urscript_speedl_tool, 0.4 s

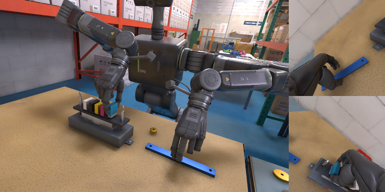R -85 246 484, 2 100 -2, -45 -1 -89, 21, tips 15 22 124, 14 71 125, 7 44 63, -10 42 56, -22 41 51. L 135 325 385, 0 100 0, 46 0 89, 33, tips 15 -23 124, 23 -71 125, 6 -71 125, -10 -40 66, -22 -39 60. Base. Camera 1161, 3 38 93, 100 -9 0

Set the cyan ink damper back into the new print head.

speedl(in_tool([0.000, -0.001, 0.016, 0.00, 0.00, 0.00]), a=5) # right
rq_move(239) # right
set_thumb([0.000, 0.000, 0.000]) # right
set_index([0.000, 0.000, 0.000]) # right
set_middle([0.000, 0.000, 0.000]) # right
set_ring([0.000, 0.000, 0.000]) # right
set_little([0.000, 0.000, 0.000]) # right
speedl(in_tool([0.000, 0.000, 0.000, 0.00, 0.00, 0.00]), a=5) # left
rq_move(167) # left
set_thumb([0.000, 0.000, 0.000]) # left
set_index([0.000, 0.000, 0.000]) # left
set_middle([0.000, 0.000, 0.000]) # left
set_ring([0.000, 0.000, 0.000]) # left
set_little([0.000, 0.000, 0.000]) # left
set_base([0.000, 0.000, 0.000])
